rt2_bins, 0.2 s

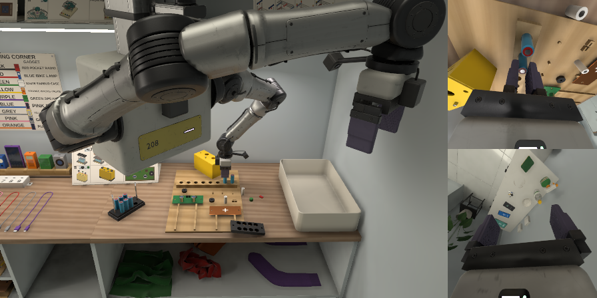R 579 31 723, 0 0 -100, 0 100 0, 94. L -198 518 78, 0 0 -100, 71 -70 0, 16. Base. Camera 735 -486 944, -60 64 -47, 72 69 2

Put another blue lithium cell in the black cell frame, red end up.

0 128 128 128 128 128 128 0 128 128 145 128 128 128 254 128 128 128
